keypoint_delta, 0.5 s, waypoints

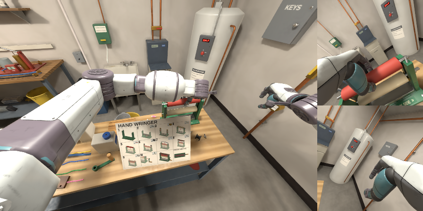R 556 372 427, 19 88 43, 36 -47 81, 23, tips 22 28 153, 22 89 155, 9 54 92. L 182 492 568, -4 99 16, 20 17 -97, 39, tips 22 -29 153, 34 -88 154, 9 -88 155. Base. Camera 727, 0 69 72, 100 0 0

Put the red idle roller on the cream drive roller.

R500500499498501497502497504t500500500i500500500m500501500 L500536499497498514502503486t503464488i498518495m499517494 B500500500
